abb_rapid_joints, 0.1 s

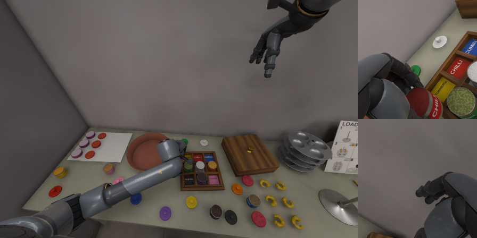R joints 85 70 -40 89 -103 96 -145, 577 -187 578, 0 0 -100, 100 0 0, 96, tips 17 -13 122, 29 106 123, 6 107 125, -18 107 121. L joints 17 32 -50 114 5 -74 51, 504 56 121, 0 1 -100, -98 19 0, 40, tips 17 -19 124, 26 -76 124, 6 -76 124, -13 -42 57. Torso joints 814. Base. Camera 133 12 725, 73 10 -67, 14 -99 0
T_ROB_R: MoveAbsJ [84.6,70.0,-40.0,89.2,-102.8,95.8,-145.0], vmax, fine, tool0;
T_ROB_R: g_MoveTo 96.0;
T_ROB_R: Set_thumb [16.8,-12.7,121.9];
T_ROB_R: Set_index [29.1,106.0,123.5];
T_ROB_R: Set_middle [5.6,107.0,124.6];
T_ROB_R: Set_ring [-18.0,106.8,121.1];
T_ROB_L: MoveAbsJ [16.8,31.5,-50.4,114.3,4.7,-73.9,51.0], vmax, fine, tool0;
T_ROB_L: g_MoveTo 40.1;
T_ROB_L: Set_thumb [16.9,-19.5,123.5];
T_ROB_L: Set_index [26.2,-76.1,124.4];
T_ROB_L: Set_middle [5.6,-76.1,124.4];
T_ROB_L: Set_ring [-13.5,-41.9,57.0];
Set_torso [813.6];
Set_base [0.0,0.0,0.0];

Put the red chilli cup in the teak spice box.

T_ROB_R: MoveAbsJ [84.6,70.0,-39.9,89.2,-102.7,95.8,-145.0], vmax, fine, tool0;
T_ROB_L: MoveAbsJ [24.2,27.0,-52.3,106.0,10.5,-69.5,44.9], vmax, fine, tool0;
T_ROB_L: g_MoveTo 25.6;
T_ROB_L: Set_thumb [19.9,-44.6,117.4];
T_ROB_L: Set_index [25.3,-61.6,121.5];
T_ROB_L: Set_middle [5.6,-62.8,120.3];
T_ROB_L: Set_ring [-13.2,-41.1,57.5];
